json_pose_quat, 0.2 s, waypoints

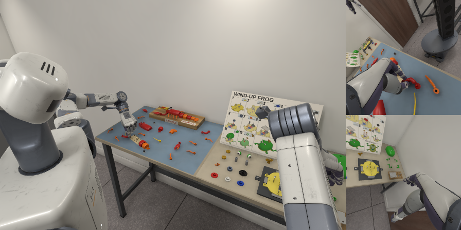R 633 -129 289, 0 0 -100, 100 0 0, 96, tips 15 -12 123, 21 106 124, 4 106 125, -13 107 122, -28 104 102. L 239 636 28, 0 -1 -100, -30 95 -1, 0, tips 15 -36 124, 16 -54 126, 7 -45 65, -10 -43 57, -22 -41 53. Base. Camera 228 -386 685, 24 85 -48, 96 -29 -3
{"right": {"position": [0.633, -0.129, 0.289], "rotation": [0.000, -0.707, -0.707, 0.000], "gripper": 0.096, "thumb": [0.015, -0.012, 0.123], "index": [0.021, 0.106, 0.124], "middle": [0.004, 0.106, 0.125], "ring": [-0.013, 0.107, 0.122], "little": [-0.028, 0.104, 0.102]}, "left": {"position": [0.239, 0.636, 0.028], "rotation": [0.002, 0.152, -0.988, 0.003], "gripper": 0.000, "thumb": [0.015, -0.036, 0.124], "index": [0.016, -0.054, 0.126], "middle": [0.007, -0.045, 0.065], "ring": [-0.010, -0.043, 0.057], "little": [-0.022, -0.041, 0.053]}, "base": [0.000, 0.000, 0.000]}

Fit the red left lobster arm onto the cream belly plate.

{"left": {"position": [0.240, 0.636, 0.026], "rotation": [0.001, 0.152, -0.988, 0.004], "thumb": [0.016, -0.043, 0.122], "index": [0.017, -0.047, 0.123], "middle": [0.007, -0.045, 0.064], "little": [-0.021, -0.040, 0.053]}}
